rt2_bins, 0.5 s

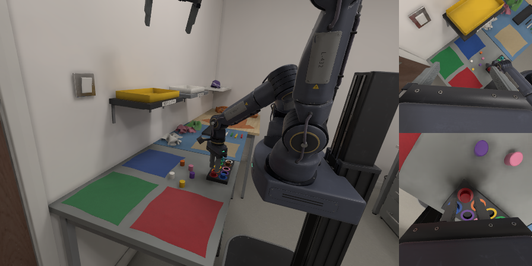R 345 -5 61, 0 0 -100, 70 -71 0, 37. L 477 245 605, 40 -41 -82, -70 -71 0, 110. Base. Camera 201 780 480, 27 -91 -31, -95 -31 8

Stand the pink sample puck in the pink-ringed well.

0 128 128 166 128 128 128 170 128 128 128 128 128 128 0 128 128 128
